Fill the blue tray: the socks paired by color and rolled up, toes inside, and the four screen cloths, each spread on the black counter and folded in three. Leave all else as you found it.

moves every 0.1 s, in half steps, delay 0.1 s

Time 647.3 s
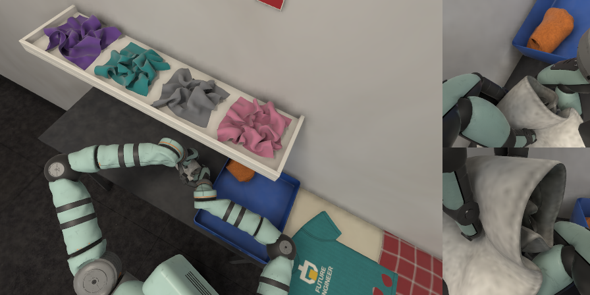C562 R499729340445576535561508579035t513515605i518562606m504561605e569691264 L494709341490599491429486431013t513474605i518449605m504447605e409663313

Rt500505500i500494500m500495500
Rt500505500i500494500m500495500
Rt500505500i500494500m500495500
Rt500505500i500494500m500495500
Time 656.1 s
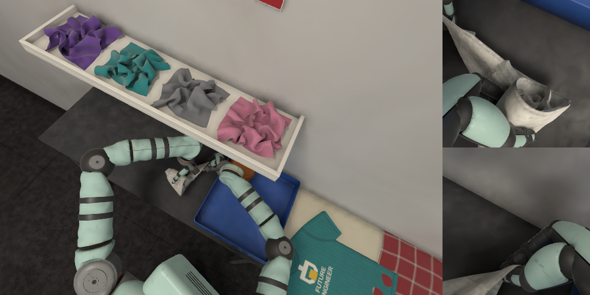C562 R514735354447584508529509595000t511537604i518541605m504536603e569695263 L482726329442559444458419459012t513473605i518449606m504448606e429665319

R502502499 L495518494498500501500m500504499
R502502499 L495516494i499502499
R504502499e494500502 L495516491498500501500m500504498
L495512491
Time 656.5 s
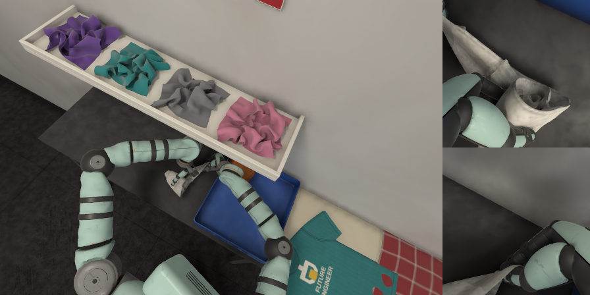C562 R514736355447584508529509595000t511537604i518541605m504536603e569696264 L481730329442558443459419459012t513473605i518449606m504449606e428667320

Lt501494498
R502496496 Lt501493498i500503499
L499498496
Lm499503499
Lt500497498i500499498m499499499
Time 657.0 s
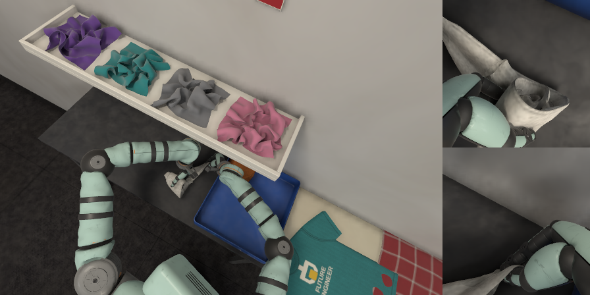C562 R515737355447584508529509595000t511537604i518541605m504536603e569695264 L480732328442558443459418459012t513473604i517449605m504449605e428668320

L500496497i500498499
Lt501500499i500496499m500497500
L502496499t501502499i501495499m500495500
Lt501505500i501493500m500493501
